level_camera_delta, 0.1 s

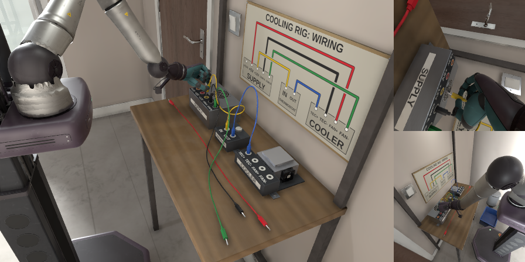R 58 531 1038, 84 50 -18, 21 0 98, 0, tips 19 35 105, 19 56 108, 6 45 63, -10 43 56, -22 42 51. Base. Camera 660, 0 58 81, 100 0 0

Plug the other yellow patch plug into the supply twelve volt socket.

R502507502500500500499t502517490i502483489m500500500r500500500l500500500 B500500500
